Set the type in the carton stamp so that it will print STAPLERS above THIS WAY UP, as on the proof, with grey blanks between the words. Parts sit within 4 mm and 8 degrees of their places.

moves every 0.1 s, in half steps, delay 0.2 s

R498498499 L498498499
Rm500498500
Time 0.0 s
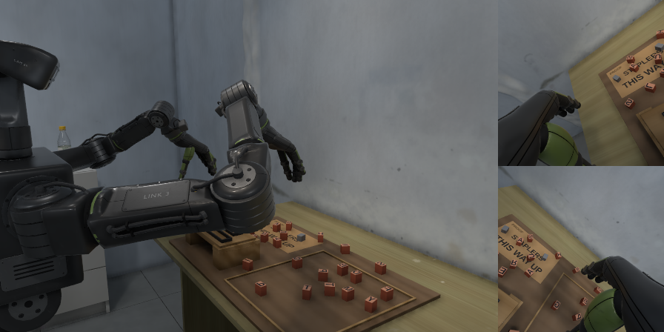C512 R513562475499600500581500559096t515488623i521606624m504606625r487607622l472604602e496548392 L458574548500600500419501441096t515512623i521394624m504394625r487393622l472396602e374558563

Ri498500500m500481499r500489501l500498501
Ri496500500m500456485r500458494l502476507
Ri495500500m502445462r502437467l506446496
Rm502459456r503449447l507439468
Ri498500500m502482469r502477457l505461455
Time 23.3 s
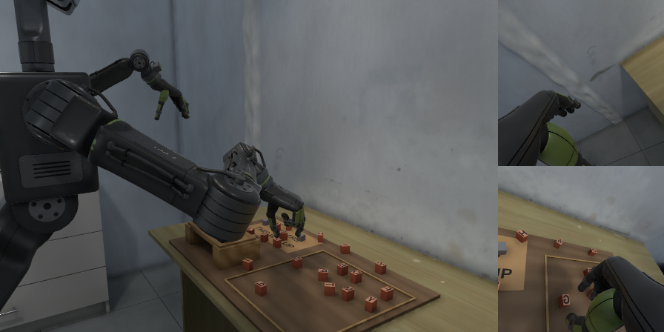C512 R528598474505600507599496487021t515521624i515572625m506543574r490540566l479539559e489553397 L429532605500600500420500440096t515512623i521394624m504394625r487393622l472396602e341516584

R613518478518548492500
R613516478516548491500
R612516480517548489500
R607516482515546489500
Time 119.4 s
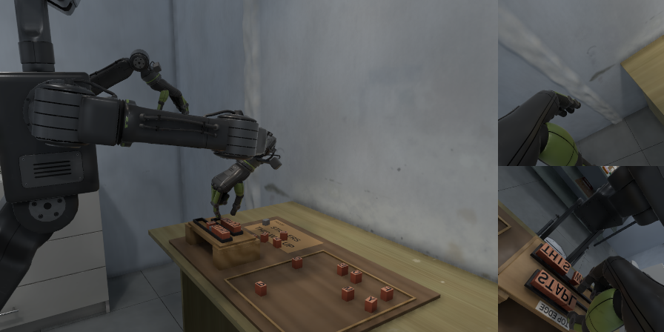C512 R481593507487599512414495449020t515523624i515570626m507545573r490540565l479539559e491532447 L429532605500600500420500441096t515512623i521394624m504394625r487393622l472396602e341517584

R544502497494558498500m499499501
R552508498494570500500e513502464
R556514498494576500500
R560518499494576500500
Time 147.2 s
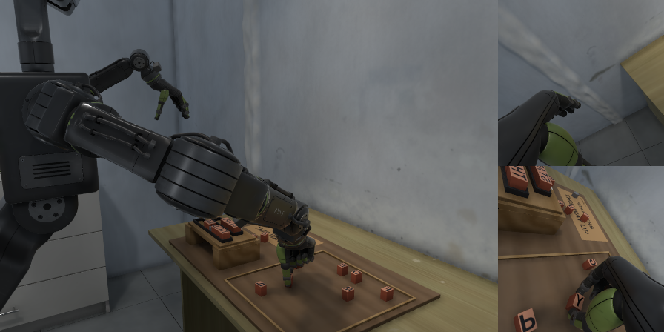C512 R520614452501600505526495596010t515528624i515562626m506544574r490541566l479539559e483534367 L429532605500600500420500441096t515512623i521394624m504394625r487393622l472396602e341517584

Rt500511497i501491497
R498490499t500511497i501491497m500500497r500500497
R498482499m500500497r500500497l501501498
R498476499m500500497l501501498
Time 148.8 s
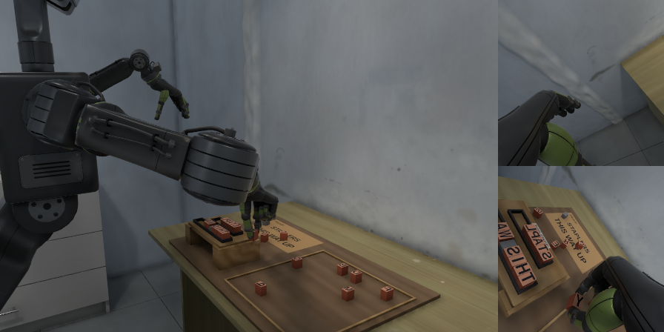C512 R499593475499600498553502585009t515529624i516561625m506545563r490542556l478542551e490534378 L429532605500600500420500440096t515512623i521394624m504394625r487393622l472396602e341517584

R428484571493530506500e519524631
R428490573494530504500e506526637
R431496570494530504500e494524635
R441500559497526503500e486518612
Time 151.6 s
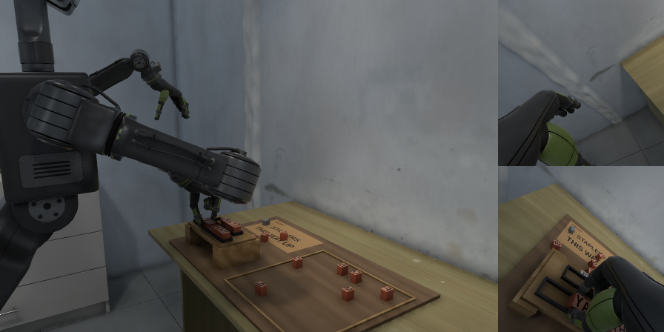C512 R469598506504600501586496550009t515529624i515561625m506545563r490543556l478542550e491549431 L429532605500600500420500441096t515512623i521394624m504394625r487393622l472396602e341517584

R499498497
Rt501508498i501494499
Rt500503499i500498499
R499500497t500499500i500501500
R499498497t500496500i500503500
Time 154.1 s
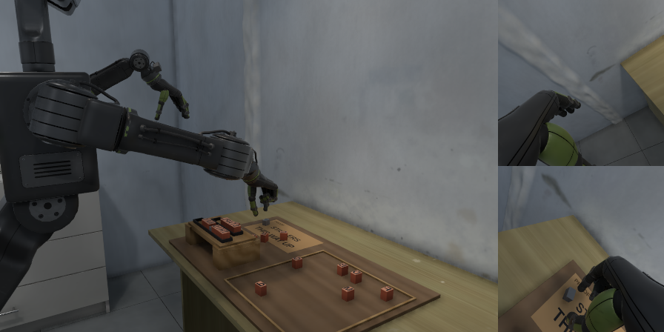C512 R510607549503600503564496577020t515523624i515572625m506543574r490540566l479540559e484543454 L429532605500600500420500441096t515512623i521394624m504394625r487393622l472396602e341517584

hold
hold
hold
R497510497
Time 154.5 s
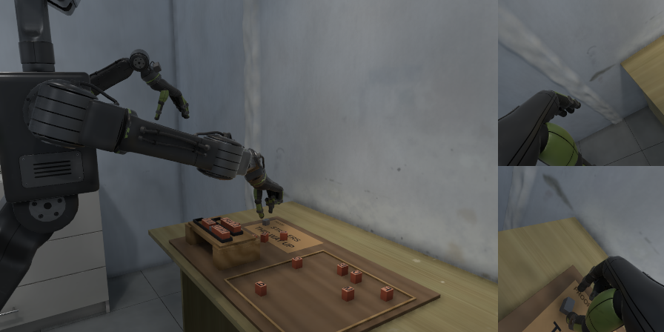C512 R512609551503600504562495578020t515523624i515572625m506543574r490540566l479540559e482544456 L429532605500600500420500440096t515512623i521394624m504394625r487393622l472396602e341517584

R496522499
R496524499
R499518497t500505500i500496500
R500512496
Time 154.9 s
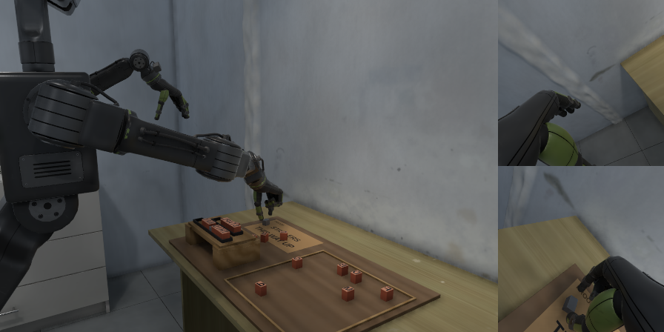C512 R511613551503600504562495578020t515523624i515572625m506543574r490540566l479540559e481546457 L429532605500600500420500441096t515512623i521394624m504394625r487393622l472396602e341517584

R499506497i500496500
Rt500504500i500496500
Rt500504500i500496500
Rt500504500i500496500
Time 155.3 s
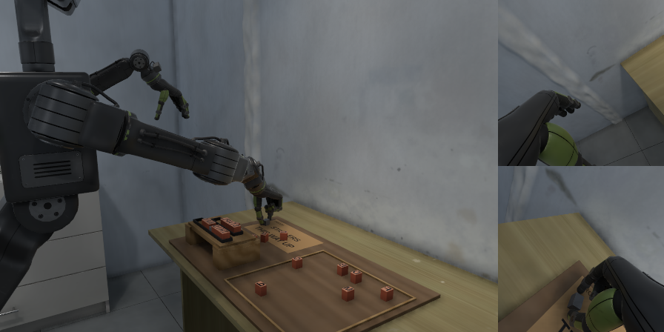C512 R511616551503600504562495578013t515527624i516568625m507543574r490540566l479540559e480547458 L429532605500600500420500441096t515512623i521394624m504394625r487393622l472396602e341517584

Rt500504500i500495500
Rt500501499i500498499
Rt500505498i500494498m500500499r500501499l500500499
Rt501510497i501491497m500500497r500500497l500500497
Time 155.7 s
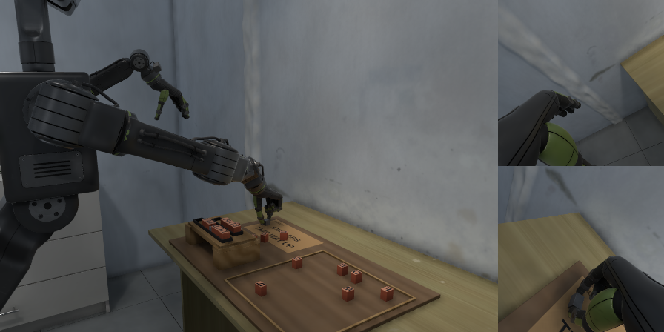C512 R511616551503600504562495578008t515530625i515565626m507543574r490540566l479540559e480547458 L429532605500600500420500441096t515512623i521394624m504394625r487393622l472396602e341517584

R500490496
R500482496m500500497r500500497
R499476497m500500497r500500497l501501498
R497472497m500500497r500500497l501501498
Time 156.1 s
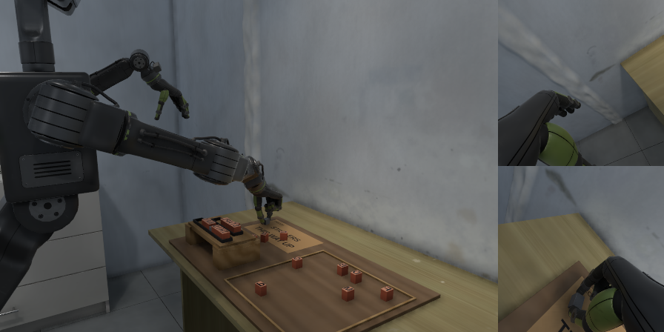C512 R511614551503600504562495578007t515531624i515564625m507544571r490540563l479540556e481546457 L429532605500600500420500441096t515512623i521394624m504394625r487393622l472396602e341517584

R489466489500502500500m500500497r500500497l500501498
R480464480499504502500e523482479
R466462466499508504500m500500497r500501497l500500498e528480470
R450462451496512505500
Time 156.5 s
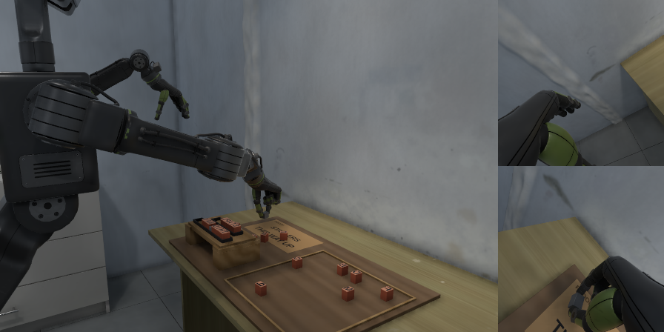C512 R510608550503600504563495577007t515531624i515564625m507544568r490540560l479541554e483545455 L429532605500600500420500441096t515512623i521394624m504394625r487393622l472396602e341517584

R431462438494514504500m500500497l500501498
R417464424492518505500r499501499l500501498
R409464417493520508500e519494460
R409466417492520510500t500509498m500501499r499501499e516490470
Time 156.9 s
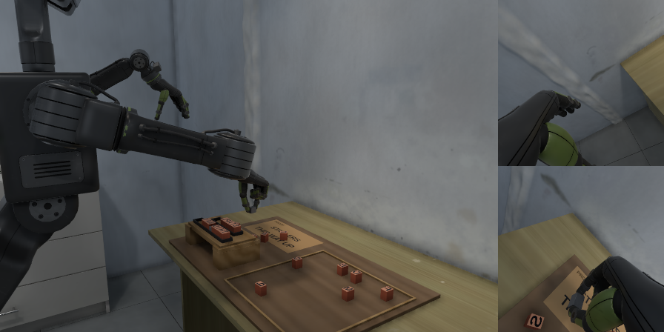C512 R498600539501600501570499571007t515531624i515564625m507544565r491541557l478541552e489541446 L429532605500600500420500441096t515512623i521394624m504394625r487393622l472396602e341517584

R409472417492518510500
R414476421492518510500
R425482431493516508500m500501499r500502499
R440488443493512506500
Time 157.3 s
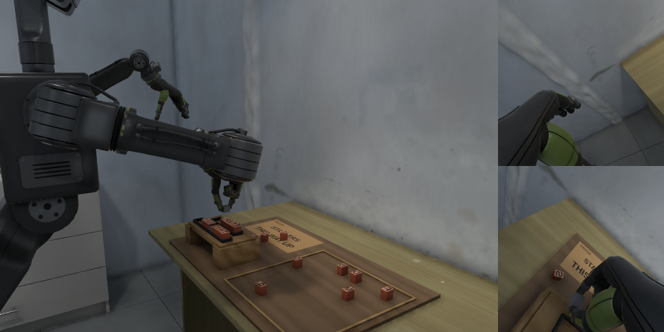C512 R476592520494600497581507558008t515531624i515564625m507545563r490542556l478542551e493541437 L429532605500600500420500441096t515512623i521394624m504394625r487393622l472396602e341517584

R459494461496508505500
R475500476497506503500e499500504
R487506489
R495508496
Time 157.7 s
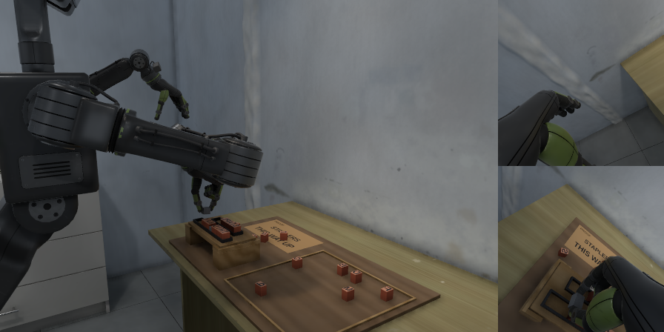C512 R467591511491599495584510553008t515531624i515564625m507545562r490543556l478542551e492543436 L429532605500600500420500441096t515512623i521394624m504394625r487393622l472396602e341517584

R499506497499500502500
hold
hold
hold
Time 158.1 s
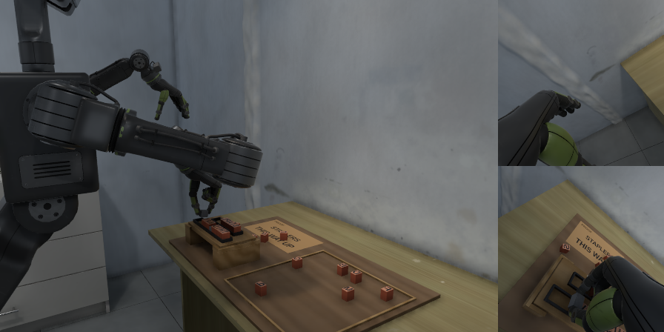C512 R466593511490599494585512552008t515531624i515564625m507545562r490543556l478542551e492543436 L429532605500600500420500441096t515512623i521394624m504394625r487393622l472396602e341517584

R499510497
R501520498498502499500
R501520496
R501514496
R499510497502500501500
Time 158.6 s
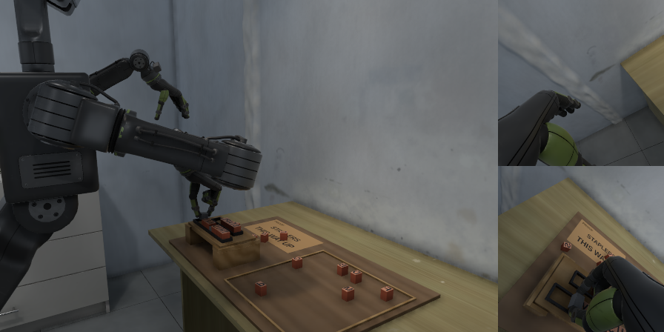C512 R466595511490599494585512551008t515531624i515564625m507545562r490543556l478542551e492544436 L429532605500600500420500441096t515512623i521394624m504394625r487393622l472396602e341517584

R501506498
R503502499501500498500
R503500499501500496500
R501502496505500491500
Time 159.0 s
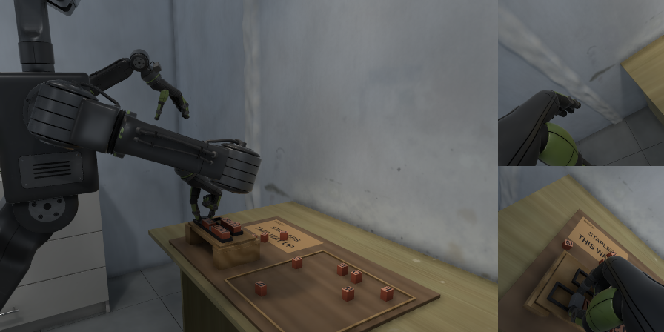C512 R466598511490599494585512551008t515531624i515563625m507545562r490543556l478542551e491546436 L429532605500600500420500441096t515512623i521394624m504394625r487393622l472396602e341517584

R498504493509500486500
R496502492511500483500
R496500492511500483500
R496500494509500488500
